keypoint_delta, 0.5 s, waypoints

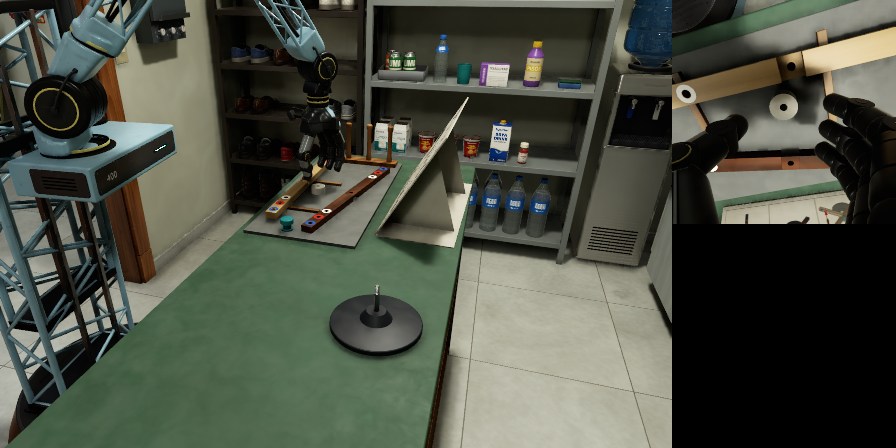R -51 486 1337, -1 100 0, 57 0 82, 77, tips 0 -51 176, 30 49 178, 0 49 178, -30 49 178. Base. Camera 574, 0 45 89, 100 0 0

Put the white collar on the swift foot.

R497556503497500496502500503t500500500i500501500m500500500r500500500 B500500500
